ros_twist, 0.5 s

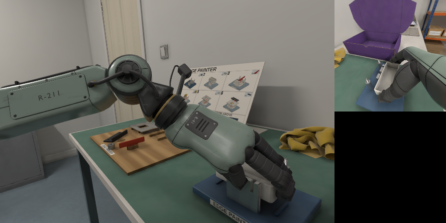R 624 -437 67, 57 -10 -81, -16 -99 1, 105, tips 19 -5 148, 31 119 150, 8 119 150, -14 52 67. Camera 310 -566 251, 68 70 -20, 71 -70 -7

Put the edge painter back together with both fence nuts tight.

twist: {linear: {x: 0.002, y: -0.001, z: -0.025}, angular: {x: 0.00, y: 0.00, z: 0.00}}
gripper: {position: 0.090}
thumb: {thumb_x: 0.004, thumb_y: 0.000, thumb_z: 0.001}
index: {index_x: 0.000, index_y: 0.000, index_z: 0.000}
middle: {middle_x: 0.000, middle_y: 0.000, middle_z: 0.000}
ring: {ring_x: 0.000, ring_y: 0.000, ring_z: 0.000}
